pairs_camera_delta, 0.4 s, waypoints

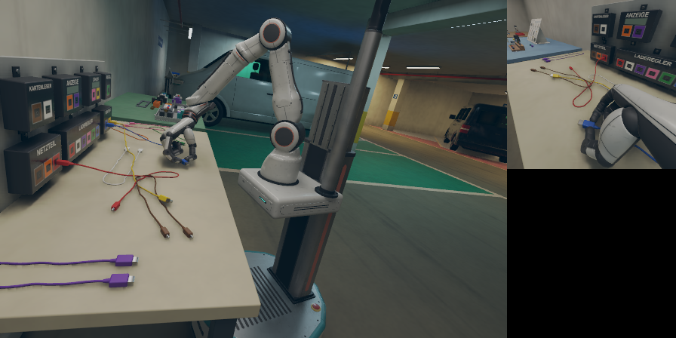R -266 -18 1007, 20 98 -7, -71 10 -70, 1, tips 26 50 154, 26 82 156, 9 62 91, -14 58 82, -31 58 74. Base. Camera 1210, 18 -93 -31

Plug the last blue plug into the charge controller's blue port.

position x=-5 y=-34 z=-8 rotation rx=-0.8 ry=+13.7 rz=+6.4 grip=-1 thumb thumb_x=-1 thumb_y=+7 thumb_z=-4 index index_x=+2 index_y=-9 index_z=-4 middle middle_x=+0 middle_y=+1 middle_z=-2 ring ring_x=+0 ring_y=+2 ring_z=-3 little little_x=+0 little_y=+1 little_z=-2
